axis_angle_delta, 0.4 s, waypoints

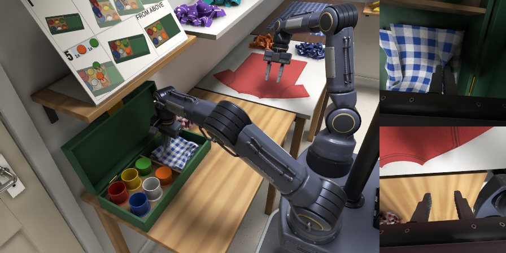R 371 -397 119, 0 44 -90, -100 -1 0, 41. L 625 113 56, 16 0 -99, 99 -2 16, 2. Base. Camera 93 744 802, 42 -65 -64, -87 -49 -8

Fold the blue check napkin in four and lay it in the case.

right position: 0.0 0.0 0.0
left position: 0.2 0.0 -1.5; rotation: -0.04 1.00 -0.02 0.9; gripper: 0.3
